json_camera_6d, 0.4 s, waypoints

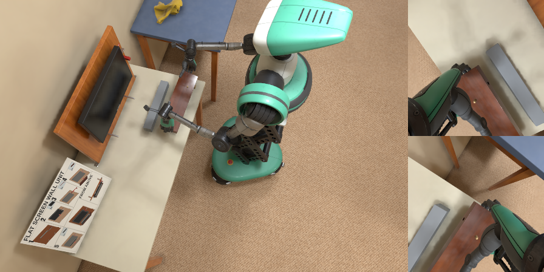R -127 -368 1709, -31 85 42, 18 -38 91, 96, tips 15 -36 107, 21 129 107, 4 130 108, -13 131 105, -31 125 83. L -210 -120 1613, 9 -43 90, 21 -87 -44, 96, tips 15 36 106, 21 -130 107, 3 -131 108, -13 -132 104, -31 -125 83. Base. Camera 2302, -2 -36 -93
{"right": {"position": [-0.127, -0.368, 1.709], "rotation": [-0.934, -0.357, 0.031, 0.177, -0.385, 0.906], "gripper": 0.096, "thumb": [0.015, -0.036, 0.107], "index": [0.021, 0.129, 0.107], "middle": [0.004, 0.130, 0.108], "ring": [-0.013, 0.131, 0.105], "little": [-0.031, 0.125, 0.083]}, "left": {"position": [-0.210, -0.120, 1.613], "rotation": [-0.973, -0.232, -0.009, 0.212, -0.872, -0.441], "gripper": 0.096, "thumb": [0.015, 0.036, 0.106], "index": [0.021, -0.130, 0.107], "middle": [0.003, -0.131, 0.108], "ring": [-0.013, -0.132, 0.104], "little": [-0.031, -0.125, 0.083]}, "base": [0.000, 0.000, 0.000]}

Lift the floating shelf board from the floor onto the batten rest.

{"right": {"position": [-0.133, -0.355, 1.705], "rotation": [-0.931, -0.363, 0.031, 0.164, -0.342, 0.925], "gripper": 0.096, "thumb": [0.016, -0.037, 0.107], "index": [0.021, 0.124, 0.111], "middle": [0.004, 0.105, 0.117], "ring": [-0.013, 0.131, 0.105], "little": [-0.031, 0.125, 0.083]}, "left": {"position": [-0.208, -0.133, 1.619], "rotation": [-0.974, -0.227, -0.014, 0.205, -0.853, -0.480], "gripper": 0.096, "thumb": [0.015, 0.036, 0.106], "index": [0.021, -0.125, 0.110], "middle": [0.004, -0.103, 0.117], "ring": [-0.013, -0.130, 0.105], "little": [-0.031, -0.125, 0.084]}, "base": [0.000, 0.000, 0.000]}
